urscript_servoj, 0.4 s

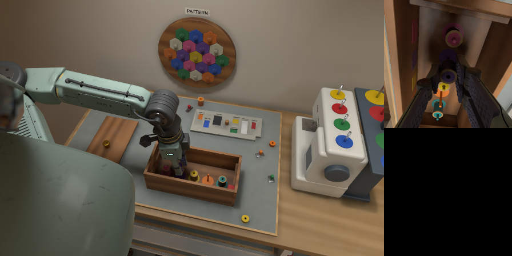R joints -53 103 84 141 -101 -77 -9, 517 -128 72, 3 -11 -99, 98 18 1, 21. Torso joints 605. Base. Camera 70 -277 788, 64 15 -76, 23 -97 0
servoj([-0.9198, 1.7917, 1.4628, 2.4661, -1.7656, -1.3506, -0.1579])
rq_move(210)
set_torso([0.605])
set_base([0.000, 0.000, 0.0000])

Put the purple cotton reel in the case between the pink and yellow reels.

servoj([-0.9078, 1.7660, 1.5310, 2.4741, -1.6940, -1.3280, -0.1730])
rq_move(226)
